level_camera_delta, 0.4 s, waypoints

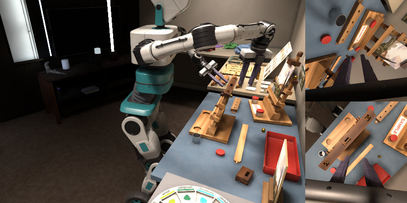R 446 383 1006, -8 98 18, 99 5 13, 40. L 463 521 1364, 62 46 -63, 76 -56 33, 28. Base. Camera 669, 0 43 90, 100 1 0

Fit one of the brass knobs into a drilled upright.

R543537505491452486500 L500500500
